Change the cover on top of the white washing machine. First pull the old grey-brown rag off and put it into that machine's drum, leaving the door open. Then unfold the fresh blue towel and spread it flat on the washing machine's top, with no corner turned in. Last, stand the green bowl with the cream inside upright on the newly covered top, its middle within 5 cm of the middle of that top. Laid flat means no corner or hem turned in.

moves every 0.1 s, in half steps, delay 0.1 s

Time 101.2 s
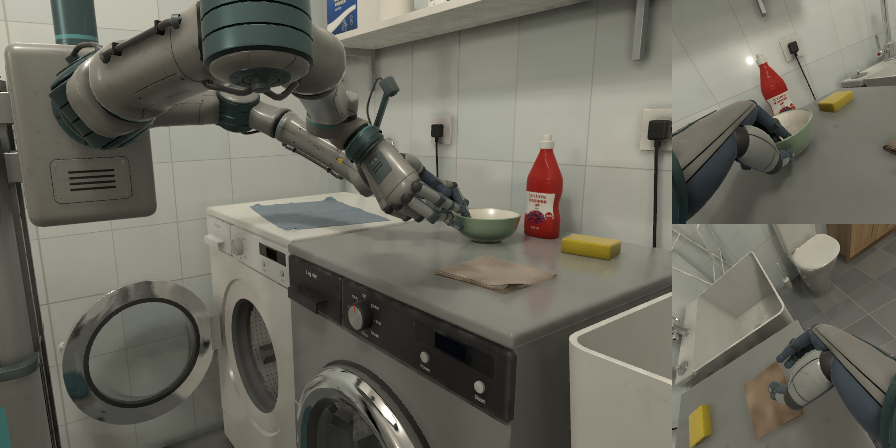C512 R541530432583547531504550414031t515525622i523570623m506570623r491532579l482532570e483481360 L565555504554583486419547466003t515458622i524439623m506442623r491468578l482468570e445492531

Lt505470481i498515495m499518490r500501496l502501496
Lt505471482r500501496l502500496
Lr500501496l501501496
Lr500501496l501501496
Lt504478488i498511497m500514493r500501496l500501496
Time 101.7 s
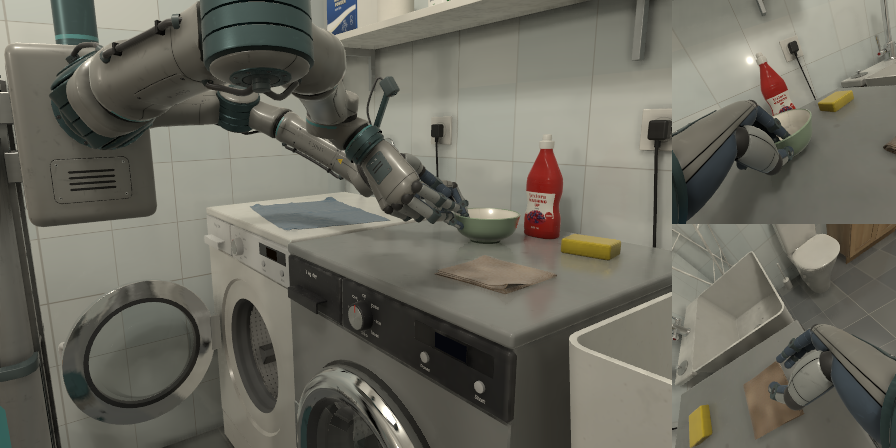C512 R541530432583547531504550414031t515525622i523570623m506570623r491532579l482532570e483481360 L565555504554583486419547466000t515457621i524441622m505443623r492470572l484469563e445492531

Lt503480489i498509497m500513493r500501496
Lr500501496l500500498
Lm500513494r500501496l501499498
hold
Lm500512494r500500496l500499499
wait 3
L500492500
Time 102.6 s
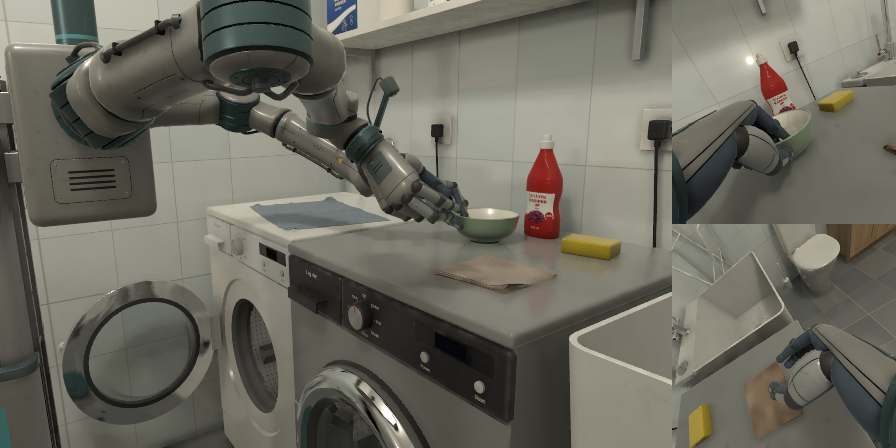C512 R541530432583547531504550414031t515525622i523570623m506570623r491532579l482532570e483481360 L565555504554583486419547466000t515458621i523441622m505444623r492472565l483469557e445492531

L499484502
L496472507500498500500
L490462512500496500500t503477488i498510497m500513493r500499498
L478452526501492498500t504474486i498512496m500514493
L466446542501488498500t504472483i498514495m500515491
